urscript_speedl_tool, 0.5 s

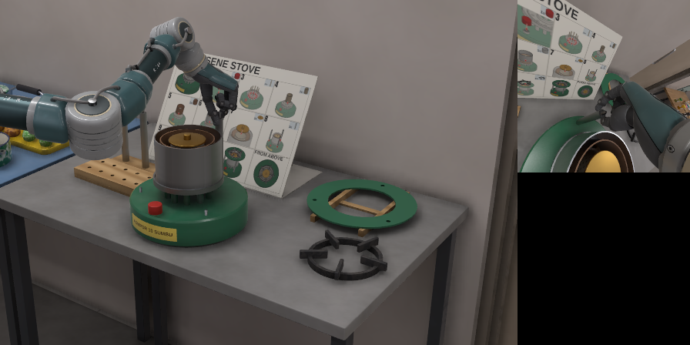R -83 625 1716, 0 100 0, 92 0 40, 0, tips 4 39 124, 27 57 125, 6 45 69, -10 42 62, -21 40 56. Base. Camera 840, 0 40 91, 100 -1 0

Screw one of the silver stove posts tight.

speedl(in_tool([0.000, 0.000, 0.000, 0.00, 0.00, 0.00]), a=5)
rq_move(255)
set_thumb([0.010, 0.000, -0.002])
set_index([-0.004, 0.001, -0.002])
set_middle([0.000, 0.000, 0.000])
set_ring([0.000, 0.000, 0.000])
set_little([0.000, 0.000, 0.000])
set_base([0.000, 0.000, 0.000])
